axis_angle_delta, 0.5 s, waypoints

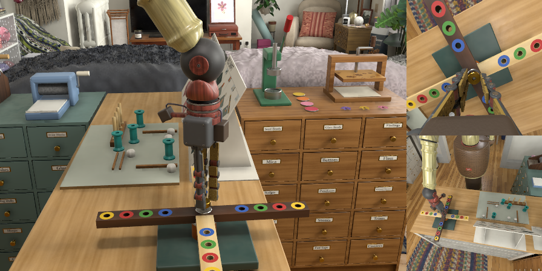R 685 -135 121, 0 0 -100, -38 -93 0, 27. Base. Camera 659 -956 574, 3 93 -37, 100 -4 -1

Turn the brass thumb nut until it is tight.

position: -0.2 -0.1 0.0; rotation: 0.00 0.00 -1.00 64.9; gripper: 1.6
base: 0.1 -0.1 0.0
